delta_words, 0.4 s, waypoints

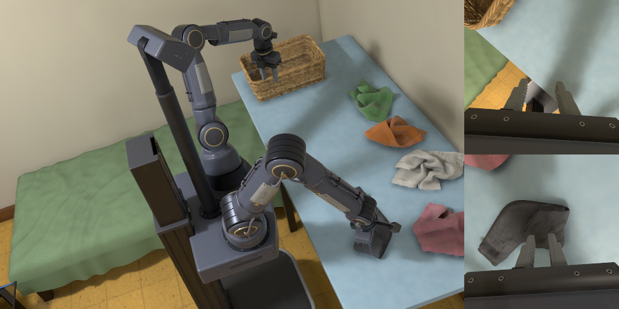R 145 1324 927, 12 95 28, -37 31 -88, 20. L -106 1162 1617, 0 100 -1, 82 0 -57, 44. Base. Camera 2201, -15 68 71, 98 22 0

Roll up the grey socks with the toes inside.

R left 3 down 18 near 3 tipnear 6 cw 5 tipleft 3 open 10 L right 0 B500500500
